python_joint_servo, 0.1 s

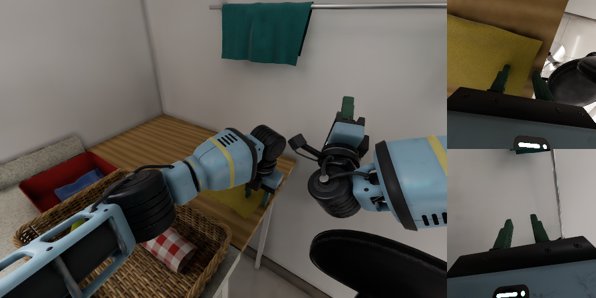R joints 134 24 -132 110 -7 -100 34, 628 -182 1208, 90 -23 37, -36 10 93, 36. L joints 95 -6 -72 45 64 -93 22, 596 -13 917, 2 3 -100, -44 -90 -4, 45. Torso joints 459. Base. Head 10 35. Camera 168 15 1393, 81 14 -57, 17 -99 0
right.servo_j([2.337, 0.425, -2.306, 1.916, -0.117, -1.754, 0.595])
right.gripper.move(0.036)
left.servo_j([1.662, -0.101, -1.257, 0.785, 1.113, -1.628, 0.376])
left.gripper.move(0.045)
torso.move(0.459)
base.move(0.000, 0.000, 0.000)
head.move(0.173, 0.610)

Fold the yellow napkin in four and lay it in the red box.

left.servo_j([1.656, -0.103, -1.258, 0.780, 1.109, -1.621, 0.374])
head.move(0.172, 0.607)
